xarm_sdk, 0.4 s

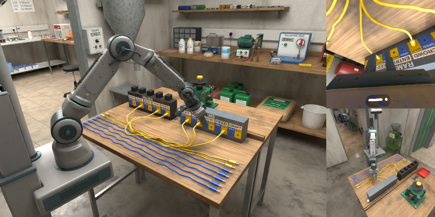R 654 -238 111, 46 -17 -87, 37 93 1, 22. Base. Camera -186 -860 664, 61 68 -41, 73 -68 -4
arm.set_servo_cartesian([654.0, -238.3, 111.2, 179.3, 29.5, 157.9])
arm.set_gripper_position(173)
base.move(0.0, 0.0, 0.0)

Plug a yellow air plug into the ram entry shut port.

arm.set_servo_cartesian([638.0, -292.2, 115.2, 179.4, 29.6, 140.5])
base.move(-0.1, 0.0, 0.0)
